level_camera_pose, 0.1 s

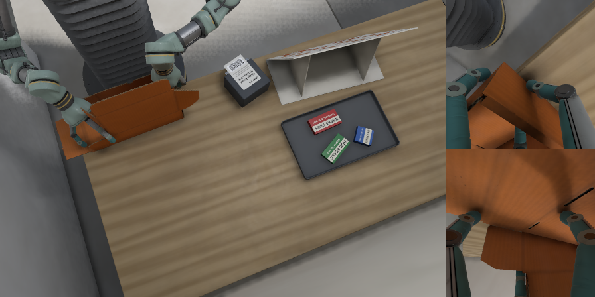R -380 1117 362, 47 81 -35, 84 -29 45, 133, tips 0 -75 146, 64 37 147, -64 37 147. L -161 1130 529, 0 100 0, 99 0 15, 64, tips 0 19 145, 51 -31 147, -35 -21 146. Base. Camera 1956, 2 96 27, 100 -2 0
R405779341547581465584471545133t500500500i500500500m500500500 L460782382500600500599500515064t500500500i500500500m500500500 B500500500

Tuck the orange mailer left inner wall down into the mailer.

R405784341548581465584470545138t500498500i510494499 L460783383500600501599500510047t500492498i492503500m510506498
